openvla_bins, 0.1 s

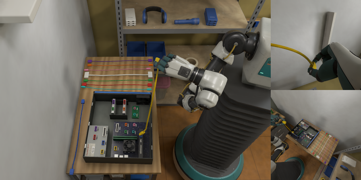R 93 -106 893, -56 -43 71, -75 -11 -65, 6, tips 21 32 124, 18 61 125, 7 45 63, -10 43 56, -22 42 50. Base. Camera 1215, 0 -59 -81

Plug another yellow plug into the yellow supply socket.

141 123 134 127 133 133 0 127 128 128 128 128 128 128 128 128 128 128 128 128 128 128 128 128 128
